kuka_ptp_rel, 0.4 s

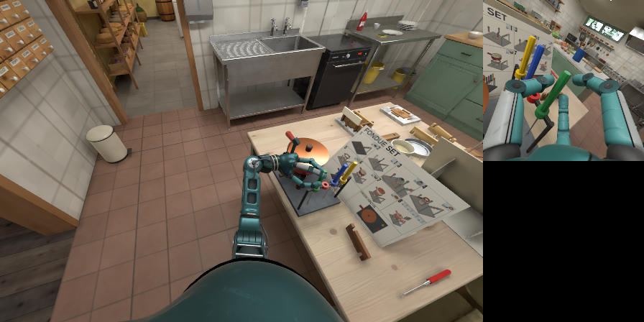R joints -5 26 82 -83 -74 162, 516 -207 1052, -31 -95 -3, -95 31 0, 35, tips 0 -26 152, 22 13 152, -22 13 152. Torso joints 665. Base. Head 9 49. Camera 107 12 1558, 65 10 -75, 15 -99 0

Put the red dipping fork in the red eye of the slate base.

GRIP(36.8)
SET_index({index_x -1.3, index_y -0.3, index_z -0.1})
SET_middle({middle_x 0.9, middle_y -0.8, middle_z -0.7})
